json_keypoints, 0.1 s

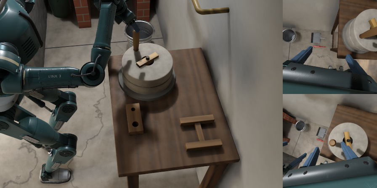R 528 89 273, 38 23 -90, 53 -85 0, 70. L 454 256 202, 42 -6 -91, -15 -99 -1, 110. Base. Camera 434 -903 1148, 8 58 -81, 99 -13 1
{"right": {"points": [482.4, 61.0, 380.0, 504.1, 127.5, 272.6, 551.5, 50.9, 272.6]}, "left": {"points": [403.9, 262.9, 311.2, 444.5, 192.0, 202.1, 463.7, 320.1, 202.8]}, "base": [0.0, 0.0, 0.000]}

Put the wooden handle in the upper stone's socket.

{"right": {"points": [446.8, 57.8, 384.1, 468.4, 124.1, 276.6, 515.7, 47.4, 276.6]}, "left": {"points": [403.8, 263.1, 311.5, 444.5, 191.9, 202.5, 463.8, 320.0, 203.1]}, "base": [0.1, -0.1, 0.000]}
